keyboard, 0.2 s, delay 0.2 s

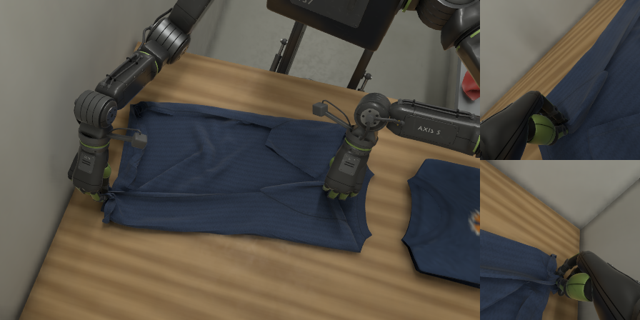R -307 925 297, 1 100 1, -39 1 -92, 0, tips 15 57 120, 21 67 126, 4 41 121, -13 51 122, -27 53 109. L 219 924 303, 1 100 0, 39 0 92, 0, tips 16 -40 125, 22 -53 127, 6 -49 126, -12 -47 121, -28 -49 109. Base. Camera 970, 1 93 37, 100 -1 0

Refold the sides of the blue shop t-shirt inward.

R> d1 f2 w5 L> a1 f2 s4
